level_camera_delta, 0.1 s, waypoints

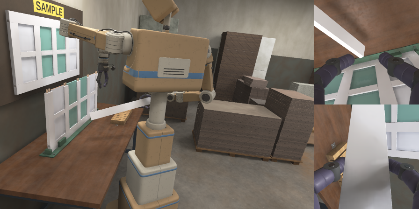R -65 463 1468, -89 39 24, -34 -91 22, 47, tips 0 -32 146, 0 32 146. L -323 311 1267, 0 100 0, -30 0 -95, 32, tips 0 24 146, 0 -24 146. Base. Camera 1453, 3 30 95, 99 -11 0

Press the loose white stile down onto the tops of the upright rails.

R468488500512490497485t500535486i500451474 L501500500500500500499 B500500500
